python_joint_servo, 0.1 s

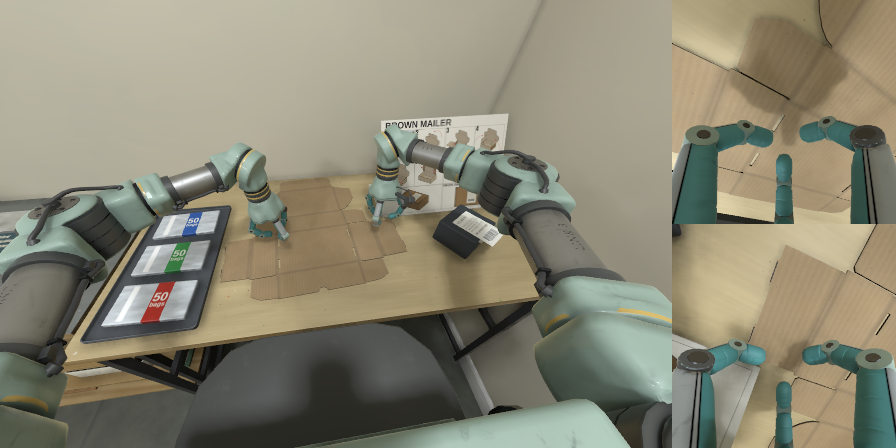R joints 87 28 -93 65 -122 109 95, 592 -221 33, -12 0 -99, 5 100 -1, 44, tips 0 -30 133, 26 15 133, -26 15 133. L joints 83 25 -87 82 -123 100 0, 564 100 36, 0 -12 -99, 90 -43 5, 30, tips 0 27 133, 18 -11 129, -18 -10 129. Torso joints 296. Base. Camera 107 -11 533, 69 -9 -72, -13 -99 0
right.servo_j([1.511, 0.489, -1.626, 1.133, -2.132, 1.907, 1.654])
right.gripper.move(0.044)
right.move_thumb(0.000, -0.030, 0.133)
right.move_index(0.026, 0.015, 0.133)
right.move_middle(-0.026, 0.015, 0.133)
left.servo_j([1.455, 0.439, -1.527, 1.433, -2.150, 1.740, 0.004])
left.gripper.move(0.030)
left.move_thumb(0.000, 0.027, 0.133)
left.move_index(0.018, -0.011, 0.129)
left.move_middle(-0.018, -0.010, 0.129)
torso.move(0.296)
base.move(0.000, 0.000, 0.000)

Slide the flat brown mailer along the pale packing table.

right.servo_j([1.527, 0.423, -1.673, 1.032, -2.136, 1.953, 1.607])
left.servo_j([1.445, 0.493, -1.509, 1.320, -2.094, 1.695, -0.160])
left.gripper.move(0.043)
left.move_thumb(0.000, 0.030, 0.132)
left.move_index(0.026, -0.014, 0.132)
left.move_middle(-0.026, -0.015, 0.132)
